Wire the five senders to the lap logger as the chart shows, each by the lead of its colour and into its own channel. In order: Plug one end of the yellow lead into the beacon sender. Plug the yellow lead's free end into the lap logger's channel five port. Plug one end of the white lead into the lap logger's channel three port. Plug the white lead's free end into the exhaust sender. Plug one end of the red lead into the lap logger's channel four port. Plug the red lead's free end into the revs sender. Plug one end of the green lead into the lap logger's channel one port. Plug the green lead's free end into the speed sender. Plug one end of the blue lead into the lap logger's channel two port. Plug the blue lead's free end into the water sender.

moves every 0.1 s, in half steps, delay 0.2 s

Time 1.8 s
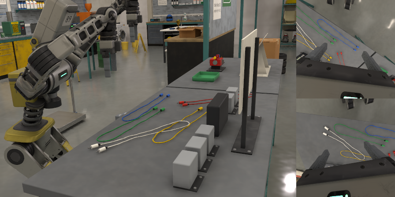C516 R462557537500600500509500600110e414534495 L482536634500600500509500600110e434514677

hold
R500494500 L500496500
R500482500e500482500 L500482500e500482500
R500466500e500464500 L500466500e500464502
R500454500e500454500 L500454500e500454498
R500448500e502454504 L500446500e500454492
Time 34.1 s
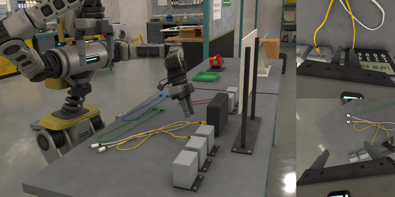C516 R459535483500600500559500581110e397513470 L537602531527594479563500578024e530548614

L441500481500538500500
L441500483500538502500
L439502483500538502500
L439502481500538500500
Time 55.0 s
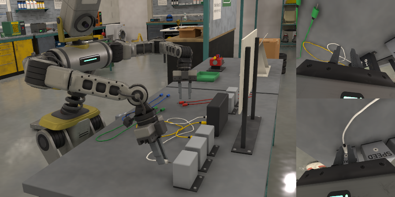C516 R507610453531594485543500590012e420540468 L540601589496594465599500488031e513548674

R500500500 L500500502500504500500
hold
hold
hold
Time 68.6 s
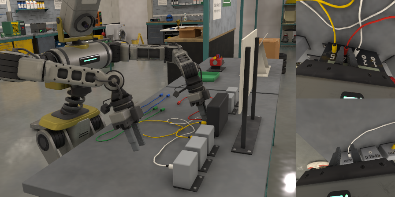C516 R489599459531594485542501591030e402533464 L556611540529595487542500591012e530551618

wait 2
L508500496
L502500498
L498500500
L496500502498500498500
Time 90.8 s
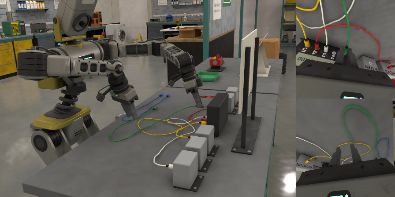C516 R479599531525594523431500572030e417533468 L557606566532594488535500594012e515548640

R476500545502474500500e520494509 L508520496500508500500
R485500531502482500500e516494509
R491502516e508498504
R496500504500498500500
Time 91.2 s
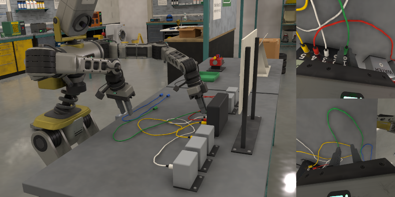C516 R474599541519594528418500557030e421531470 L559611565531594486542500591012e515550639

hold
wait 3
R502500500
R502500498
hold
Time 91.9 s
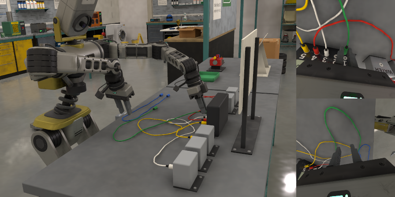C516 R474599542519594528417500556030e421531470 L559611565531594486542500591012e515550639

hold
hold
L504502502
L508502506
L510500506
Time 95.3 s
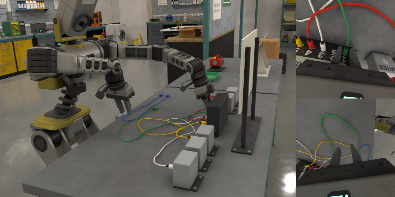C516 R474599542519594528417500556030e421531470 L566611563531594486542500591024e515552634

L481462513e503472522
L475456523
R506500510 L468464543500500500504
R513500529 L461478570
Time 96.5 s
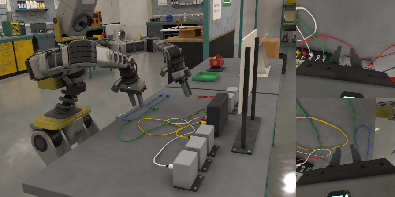C516 R487601570519594528417500556030e447530489 L545600601532594485542500591028e505545675

R540506594 L456498594500500502505
R540504594 L456498594
R542506592 L458498592500500500497
R542512588 L458498588
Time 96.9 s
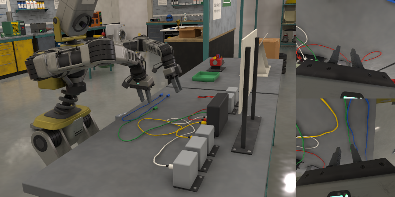C516 R497602593519594528417500556030e462532512 L534600624531594485542501591033e486546697

R535518574e519518575 L462500578
R522524549 L471500561
R513522525 L480500537
L491500516
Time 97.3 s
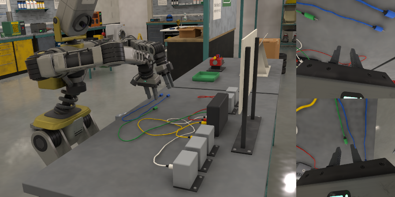C516 R503606610519594528417500556030e467537529 L526599641532594485542501591030e467547708

R504502500
hold
hold
hold
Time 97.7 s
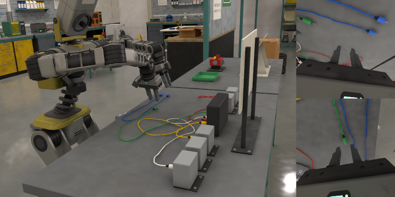C516 R504608611519594528417500556030e467538530 L525599643531594485542500591030e465548709

hold
L502500500
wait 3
R500522500500500500492
R500544500500500500490
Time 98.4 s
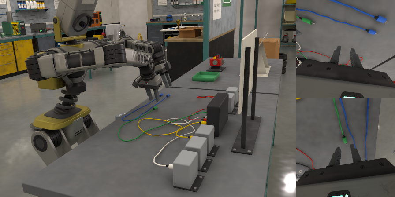C516 R504607610519594528417500556030e467538530 L525599643531594485542500591030e465548709

R500552500
R500548500
R500532500
R500512502
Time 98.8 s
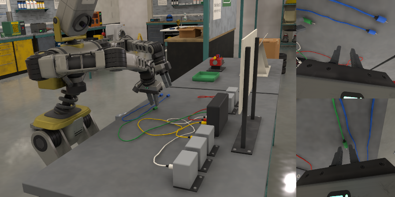C516 R505615610519594528417500556020e468543531 L525599643531594485542500591030e465548709

hold
R500500500
R500500500500502500480
hold
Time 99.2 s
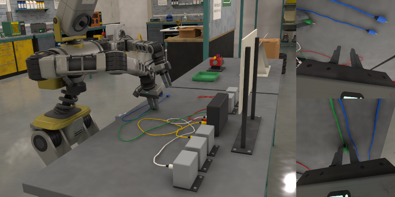C516 R505619611519594528417500556020e468545532 L525599643531594485542500591030e465548709

R500500500
hold
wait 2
R500488500500504500500
R502472498500510500500e498474498
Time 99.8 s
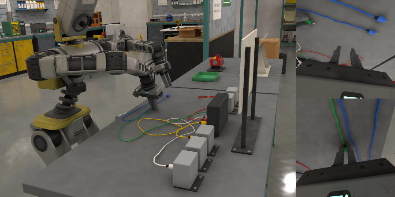C516 R505619611519594528418500557012e468545532 L525599643531594485542500591030e465548709

R502456494500516500500
R502448490500522500500
R503454480500526500500
R503466470500528500500
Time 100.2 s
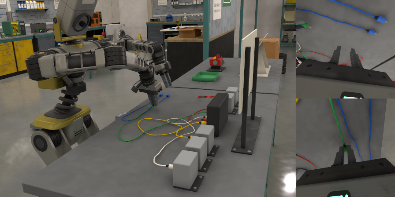C516 R505611609523594526425500566012e467538531 L525599643531594485542500591030e465547709

R503478472500522500500
R503484480500516500500
hold
hold
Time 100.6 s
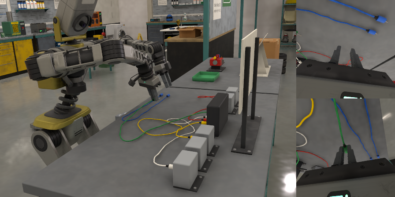C516 R506605604527594522436500577012e466534528 L525599643531594485542500591030e465547709

hold
hold
R501500480500504500500 L502500504500492500500
R504500460500510500500e493488474 L502502508500484500500
R507498434500516500500e488484455 L501502512502474500500
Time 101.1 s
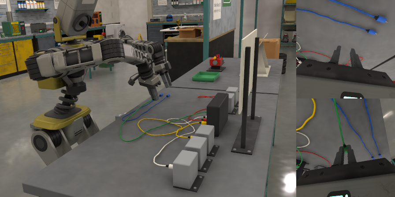C516 R506605603527594521438500579012e466533527 L525599643531594485541500591030e465547709

R508498416500520502500e483486441 L501502518502466500500
R508498402500522502500e477490431 L501502518500464500500
R509500398500524500500e471490429 L501504518500464500500
R509500396500524500500e467488430 L499504520500464500500
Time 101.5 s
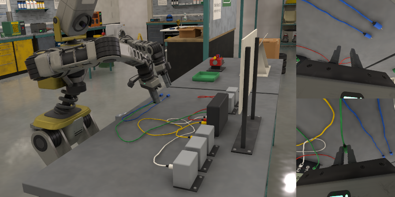C516 R507604588529594518449500586012e463530518 L526600646534594493521500598030e466547709

R509498394498524500500 L499502520500464500500
R509498394498524500500 L501502520500462500500
R509500394500524500500 L501502518500462500500
R511498396500524500500 L499504520500464500500
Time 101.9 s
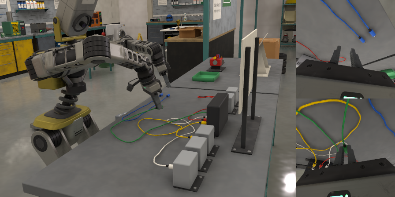C516 R509604562533594511467500594012e454528499 L526601651534594503490500600030e466547708

R509498396500524502500e460496452 L499504520500464500500
R509498396500524502500e460492458 L501504520500464500500
R509498394500524500500 L499504518500464500500
R509500394498524500500 L499502518500462500500
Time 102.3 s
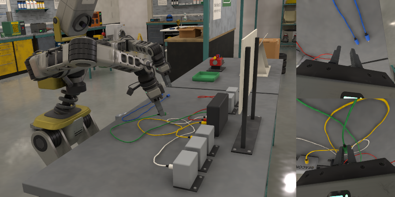C516 R511604542533594506483499599012e448528490 L526601654532594511466500594030e467547708

R509500394498526500500 L499502518500462500500
R509498396498526500500 L499504520500464500500
R509498396500524500500e467504475 L497502520500464500500
R509498396500524500500e471504479 L497502518500464500500
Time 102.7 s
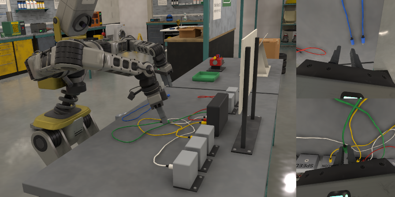C516 R513604519534594499502500600012e439529481 L526602658528594520441501581030e469547707

R511498394500524500500e473506481 L499504518502464502500
R509500394498524500500e479506485 L499508518502464502500
R509502398498524500500 L497512516500466500500
R512514416500526500500 L497520512500474500500
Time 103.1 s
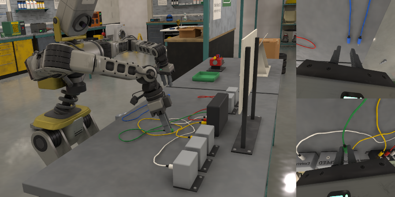C516 R515603496533594494520500598012e432531476 L525603663521594527421500562030e471547706

R515530437500526500500 L498524508500484500500
R518536465498520500500 L500516504
R515532485498514498500 L500506502500498500500
R508518496
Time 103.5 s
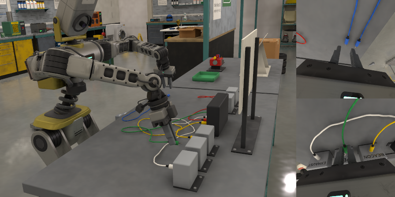C516 R518608479531594487538500593012e432534475 L525607665516594530412500547030e473547706

R502506498500502500500
hold
hold
R498500496
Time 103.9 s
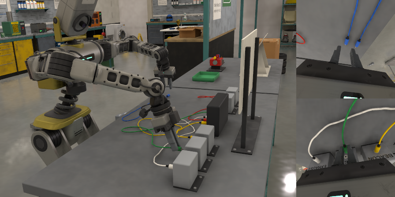C516 R519611478531594485542500591012e434537476 L525607665516594530412500547030e473547705

R498500490
R501500488
R505500488
R508500490
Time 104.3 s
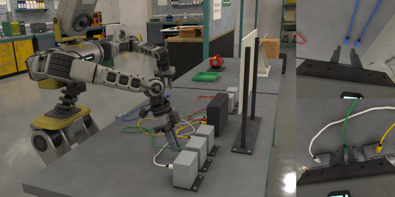C516 R519611477531594485542500591012e434537476 L525607665516594530412500547030e473547705

R510500492
R512500495
R514500495
R514500495
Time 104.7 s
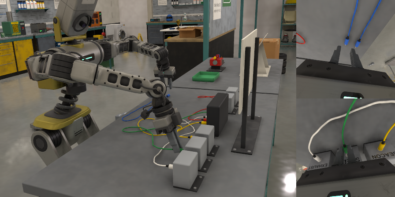C516 R521611475531594485542500591012e435538477 L525607665516594530412500547030e473547705

R514500493
R516500493
R518500493
R518500493
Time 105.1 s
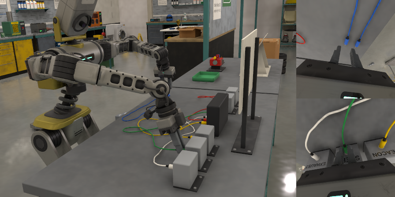C516 R524611473530594486542500591012e438539478 L525607665516594530412500547030e473547705

R520500491
R516500493
hold
hold
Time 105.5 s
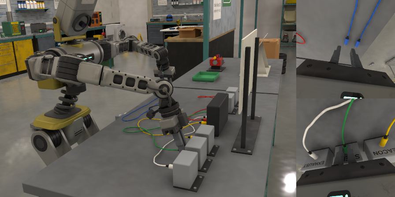C516 R525611473529595486542500591012e439540479 L525607665516594530412500547030e473547705

R508500496
R502500500e492490496
R498500502e492488496
R496500504
hold
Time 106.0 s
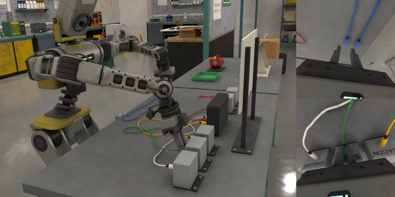C516 R525611473530594486542500591012e439540479 L525607665516594530412500547030e473547706

hold
R496500504502500500515
R496500504502500500512
hold
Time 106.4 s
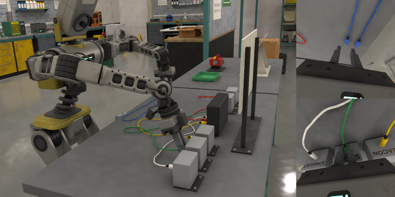C516 R525611473531594485542500591012e438539479 L525607665516594530412500547030e473547705

hold
hold
hold
R498496498
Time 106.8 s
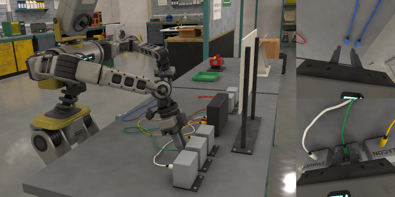C516 R524611473531594486542500591024e438539478 L525607665516594530412500547030e473547706

R492482502
R484466507
R469456515
R453456522500500502505
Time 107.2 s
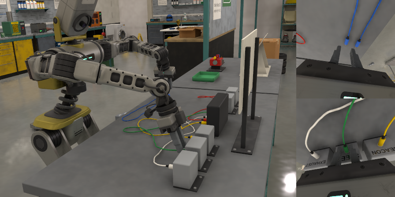C516 R523608474531594486542500591024e437538478 L525607665516594530412500547030e473547706

R433468531
R418482538e433470473
R424490535e443476479
R443494525500500500500
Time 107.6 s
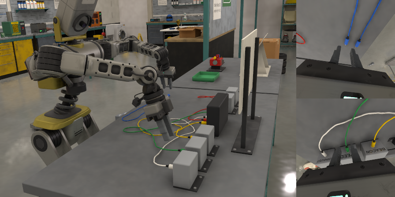C516 R509600480531594486542500591029e424530472 L525607665516594530412500547030e473547705

R469498513
R492500504500500502505
hold
R500502502500500500497
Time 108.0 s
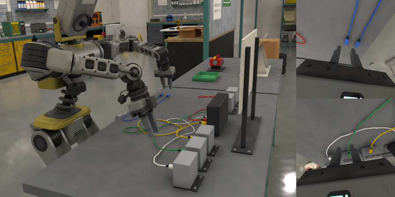C516 R501599484531594485542500591034e418528470 L525607665516594530412500547030e473547705

hold
hold
hold
L500524502
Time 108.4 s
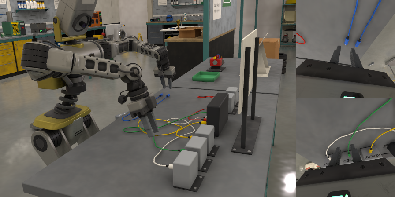C516 R501599484531594485542500591031e418528470 L525607665516594530412500547030e473547705

L500546502
L500554502
L500548500
L500530500
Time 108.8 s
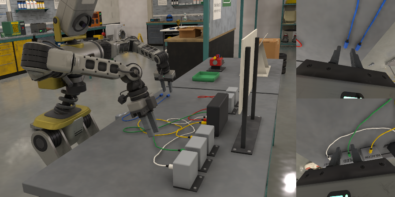C516 R501599484531594485542500591031e418528470 L525614665516594530412499547030e473548705

L500514500
hold
hold
L500498500500500500470
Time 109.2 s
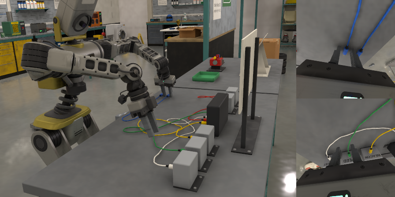C516 R501599484531594485542500591031e418528470 L525619665516594530412500547030e475548704

hold
hold
hold
hold
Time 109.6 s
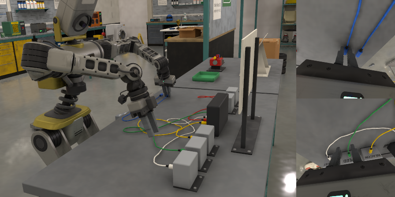C516 R501599484531594485542500591031e418528470 L525619665516594530412500547012e475548704

hold
L500488500500506500500
L500472500500510500500
L502456496500516500500
L504450490500524500500
L507456480500528500500
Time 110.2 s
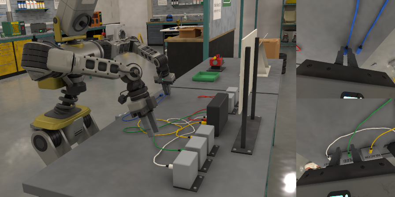C516 R501599484531594485542500591031e418528470 L525615665518594529414500552012e473548705

L509466472500526500500
L509476472500522500500
L505484480500516500500
L502492490
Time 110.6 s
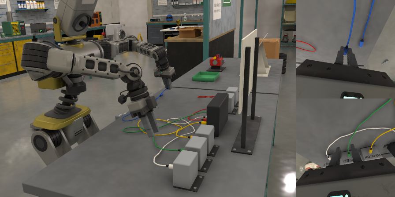C516 R501599484531594485542500591031e418528470 L527606660523594525426500567012e472547706

L500498496500502500500
hold
hold
L505500484500504500500
L512500464500512500500
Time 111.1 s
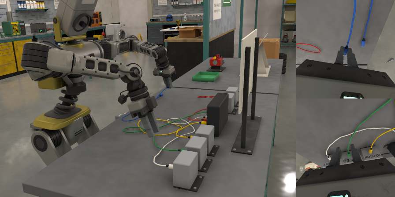C516 R501599484531594485542500591031e418528470 L527605658524594524430500571012e474547705

L517500441500520500500
L522500421500524500500
L524498405500530500500
L527498397500534500500
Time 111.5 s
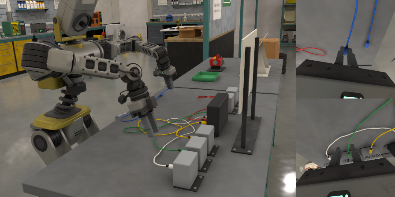C516 R501599484531594485542500591031e418528470 L530605649527594521438500578012e483548699

L527498395498534500500
L527498395498534500500
L527498395498534500500e557500426
L527498395500534498500e551498426
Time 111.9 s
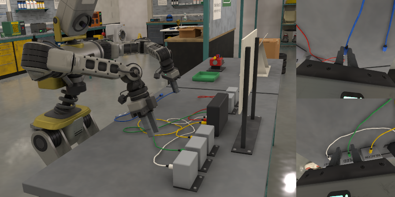C516 R501599484531594485542500591031e418528470 L535604629530594515456500590012e495550689

L527496395500534498500e545500424
L527498395498534500500e539498424
L527498395498532500500
L527496395500532500500
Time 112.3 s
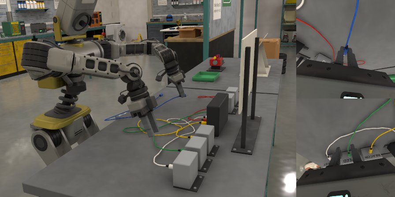C516 R501599484531594485542500591031e418528470 L541604603534594506484500599012e508550669

L525496395500534500500
L525498395498534498500
L525500395498534498500
L527502397500534500500
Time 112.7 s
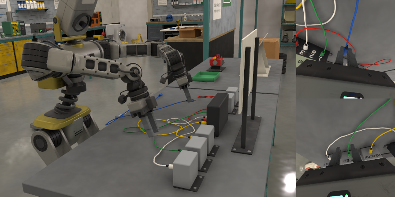C516 R501599484531594485542500591031e418528470 L546603583534594499505499600012e513550655

L528514415500532500500
L527528437498530498500
L522536465498522498500e497514474
L515534485500514500500e499508484
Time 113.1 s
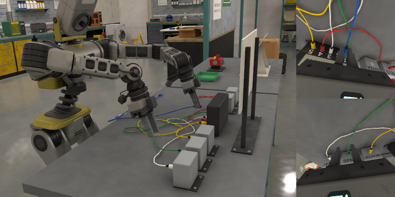C516 R501599484531594485542500591031e418528470 L552604562532594490530499595012e515551637

L508522496500508500500e500506494
Le500506500
hold
R500500500
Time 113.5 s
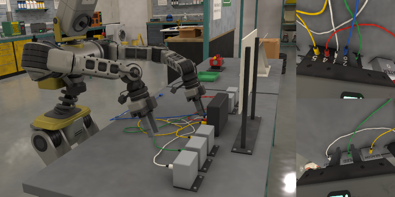C516 R501599484531594485542500591031e418529470 L555611556531594486542500591012e514554632

hold
L502500502
L506500504
L508500508
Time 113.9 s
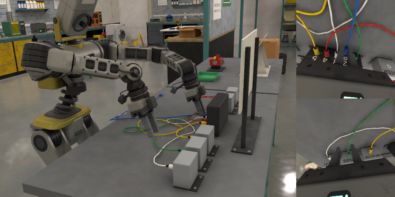C516 R501599484531594485542500591031e418528470 L555611557531594486542500591012e514554632

L510500506
L512500505
L512500501
L512500497
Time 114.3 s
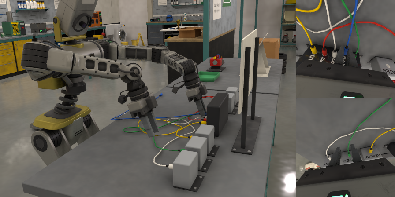C516 R501599484531594485542500591031e418528470 L557611558531594486542500591012e514554633

L512500493
L512500493
L514500493
L516500493
